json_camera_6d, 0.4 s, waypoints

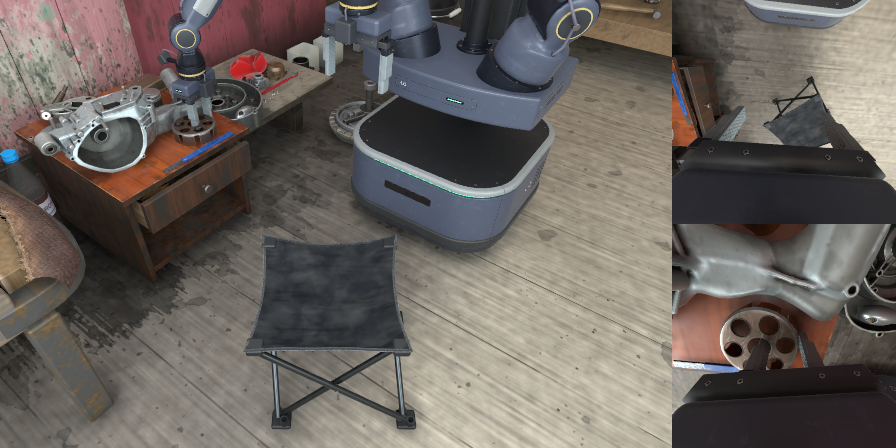R -343 -267 1262, 0 74 68, 43 -61 67, 41. L 37 -273 915, 0 74 68, 79 41 -45, 110. Camera 773, 0 -74 -68
{"right": {"position": [-0.343, -0.267, 1.262], "rotation": [-0.903, -0.292, 0.315, 0.430, -0.609, 0.667], "gripper": 0.041}, "left": {"position": [0.037, -0.273, 0.915], "rotation": [0.608, -0.536, 0.586, 0.794, 0.412, -0.447], "gripper": 0.110}}

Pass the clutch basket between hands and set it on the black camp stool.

{"right": {"position": [-0.343, -0.272, 1.256], "rotation": [-0.903, -0.291, 0.315, 0.429, -0.610, 0.666], "gripper": 0.031}, "left": {"position": [0.034, -0.271, 0.916], "rotation": [0.584, -0.556, 0.592, 0.812, 0.407, -0.418], "gripper": 0.110}}
